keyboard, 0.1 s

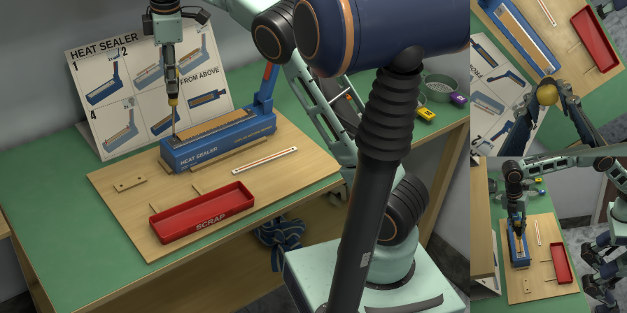R -135 779 1142, 1 100 0, 18 0 -98, 31. Camera 1806, 1 66 75, 100 -2 0

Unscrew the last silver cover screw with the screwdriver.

> f1 e9 x31
